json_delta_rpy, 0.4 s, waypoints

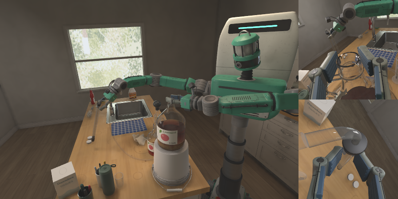R 582 -791 1274, 74 -29 -61, -6 -93 37, 21. L 474 -308 1393, -10 -99 -5, -100 10 0, 33. Base. Camera 1195 82 1709, -75 -55 -36, -58 82 -5

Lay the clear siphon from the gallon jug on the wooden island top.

{"right": {"position": {"x": 13.7, "y": 14.7, "z": -93.1}, "rotation": {"roll": -10.8, "pitch": 1.0, "yaw": 1.3}, "grip": 0.00}, "left": {"position": {"x": -0.5, "y": 0.1, "z": -0.7}, "rotation": {"roll": 0.1, "pitch": 0.1, "yaw": -0.1}, "grip": 0.20}, "base": {"forward": 0.0, "left": 0.1, "turn_left": 0.0}}
